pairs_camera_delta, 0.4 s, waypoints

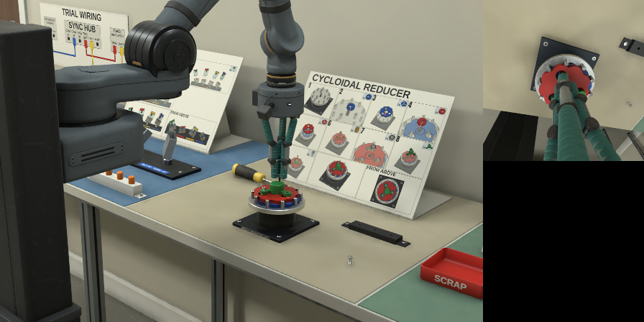R 85 25 1615, 0 95 32, 96 -9 28, 7. Base. Camera 655, 1 -95 -32

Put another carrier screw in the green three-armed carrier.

position x=+0 y=+10 z=+3 grip=-7
